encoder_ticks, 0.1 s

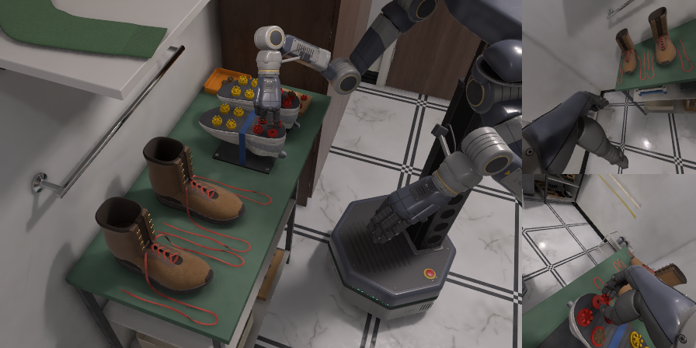R joints -8 47 5 75 32 -106 -58, 544 -60 199, -1 -1 -100, 25 97 -1, 16, tips 15 31 124, 24 62 126, 6 61 125, -10 42 56, -22 42 51. L joints 89 70 -51 105 75 -95 3, 404 442 333, 0 0 -100, -100 0 0, 96, tips 15 12 123, 21 -106 124, 4 -106 125, -13 -107 122, -28 -104 102. Torso joints 631. Base. Camera 825 924 1144, -16 -63 -76, -97 23 1
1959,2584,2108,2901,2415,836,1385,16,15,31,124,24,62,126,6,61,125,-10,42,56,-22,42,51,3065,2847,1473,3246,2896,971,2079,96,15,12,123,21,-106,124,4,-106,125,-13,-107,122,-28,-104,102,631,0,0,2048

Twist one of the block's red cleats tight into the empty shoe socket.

1958,2570,2107,2892,2416,859,1371,1,17,48,118,22,51,122,6,54,122,-10,42,57,-21,42,51,3065,2848,1474,3247,2896,970,2079,96,15,12,123,21,-106,124,4,-106,125,-13,-107,122,-28,-104,102,631,0,0,2048
